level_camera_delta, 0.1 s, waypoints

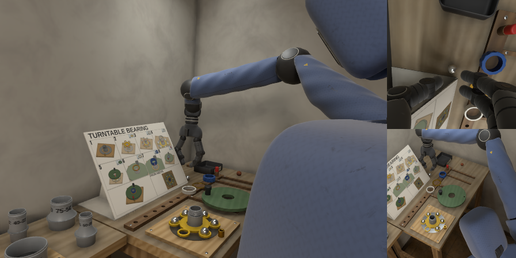R -12 326 1156, -5 99 -9, 91 1 -42, 30, tips 0 -27 177, 15 26 178, -15 26 178. Base. Camera 417, 1 15 99, 100 -4 0

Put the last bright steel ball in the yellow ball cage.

R499527504501500500499t500501500i500499500m500500500 B500500500
